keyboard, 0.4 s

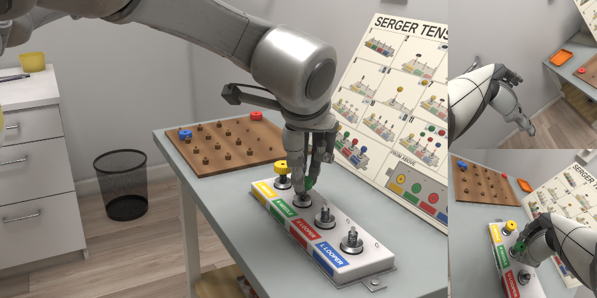R 109 335 615, -1 100 0, 44 1 90, 20, tips 16 33 134, 26 69 135, 7 69 135, -11 45 61. L -97 135 1251, 0 100 0, -97 0 -24, 104, tips 9 10 133, 25 -112 135, 6 -113 135, -11 -113 131. Base. Camera 1222, -2 41 91, 100 4 0

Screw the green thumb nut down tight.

R> e19 x15 L> f1 w1
